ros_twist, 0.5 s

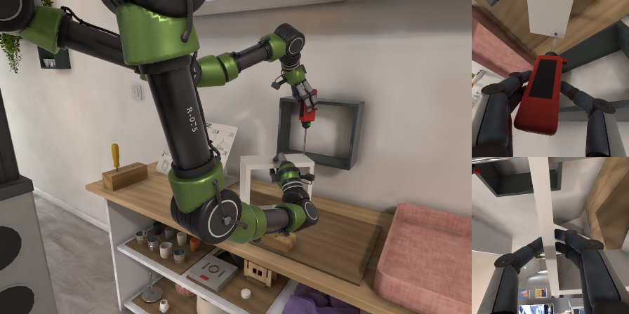R 634 -150 996, 71 70 0, 0 0 -100, 8, tips 0 -13 145, 12 12 146, -12 12 146. L 761 -193 1179, 27 -37 -89, 70 71 -8, 35, tips 0 20 141, 12 -32 148, -12 -31 148. Base. Camera -209 -552 1314, 79 53 -30, 56 -83 1

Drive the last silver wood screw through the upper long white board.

right_twist: {linear: {x: 0.000, y: 0.000, z: 0.000}, angular: {x: 0.00, y: 0.00, z: 0.00}}
right_gripper: {position: 0.000}
right_thumb: {thumb_x: 0.000, thumb_y: 0.000, thumb_z: 0.000}
right_index: {index_x: 0.000, index_y: 0.000, index_z: 0.000}
right_middle: {middle_x: 0.000, middle_y: 0.000, middle_z: 0.000}
left_twist: {linear: {x: -0.001, y: -0.002, z: -0.001}, angular: {x: 0.00, y: 0.00, z: 0.00}}
left_gripper: {position: 0.020}
left_thumb: {thumb_x: 0.000, thumb_y: 0.000, thumb_z: 0.000}
left_index: {index_x: 0.000, index_y: 0.000, index_z: 0.000}
left_middle: {middle_x: 0.000, middle_y: 0.000, middle_z: 0.000}
cmd_vel: {linear: {x: 0.000, y: 0.000}, angular: {z: 0.000}}
